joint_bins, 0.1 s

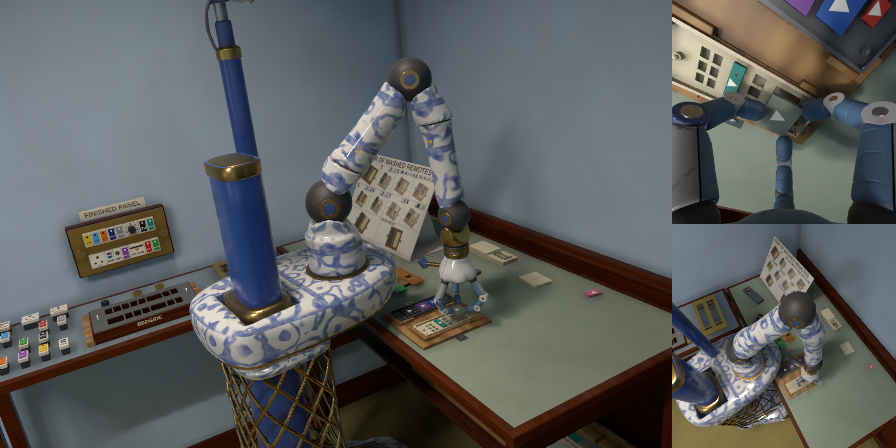R joints 31 34 -11 140 38 9 -72, 278 -190 37, -1 0 -100, 99 -11 -1, 39, tips 0 -28 133, 24 14 132, -24 14 132. Torso joints 583. Base. Camera -596 -1138 760, 48 81 -34, 83 -54 -13

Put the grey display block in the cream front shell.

129 129 129 128 128 127 128 44 128 128 128 128 128 128 128 128 128 128 128 128 128
